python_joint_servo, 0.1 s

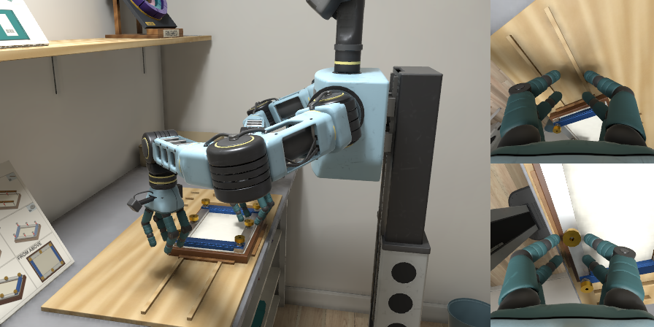R joints 66 26 -92 125 -116 92 -66, 286 -22 894, 1 1 -100, 97 -26 0, 33, tips 18 -25 131, 19 24 131, -19 24 131, -19 -24 131. L joints 76 65 -85 115 -99 85 22, 425 262 940, 0 0 -100, 88 -47 0, 33, tips 19 24 131, 19 -25 131, -19 -24 131, -19 24 131. Torso joints 735. Base. Camera 56 1143 1403, 20 -94 -29, -98 -21 0
right.servo_j([1.145, 0.449, -1.608, 2.180, -2.021, 1.604, -1.147])
right.gripper.move(0.033)
right.move_thumb(0.018, -0.025, 0.131)
right.move_index(0.019, 0.024, 0.131)
right.move_middle(-0.019, 0.024, 0.131)
right.move_ring(-0.019, -0.024, 0.131)
left.servo_j([1.323, 1.143, -1.487, 2.007, -1.723, 1.483, 0.376])
left.gripper.move(0.033)
left.move_thumb(0.019, 0.024, 0.131)
left.move_index(0.019, -0.025, 0.131)
left.move_middle(-0.019, -0.024, 0.131)
left.move_ring(-0.019, 0.024, 0.131)
torso.move(0.735)
base.move(0.000, 0.000, 0.000)

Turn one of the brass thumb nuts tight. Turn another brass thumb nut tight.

right.servo_j([1.196, 0.496, -1.572, 2.235, -1.949, 1.626, -1.273])
right.gripper.move(0.032)
right.move_index(0.019, 0.025, 0.131)
left.servo_j([1.331, 1.027, -1.497, 1.981, -1.736, 1.496, 0.731])
left.gripper.move(0.032)
left.move_index(0.019, -0.024, 0.131)
left.move_ring(-0.019, 0.023, 0.131)
